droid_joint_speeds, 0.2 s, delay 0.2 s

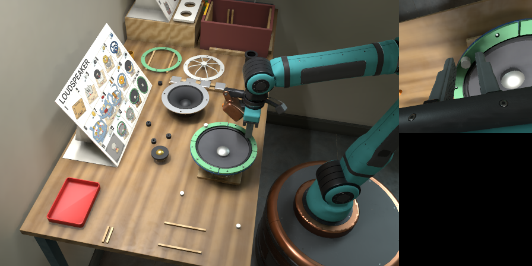R joints -13 -21 122 0 80 13, 427 82 932, 0 0 -100, 0 100 0, 28. Base. Camera 448 965 1848, 11 -67 -73, -98 -18 3

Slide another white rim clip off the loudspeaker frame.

[0.00, 0.00, 0.00, 0.00, 0.00, 0.00, 1.00, 0.000, 0.000, 0.00]
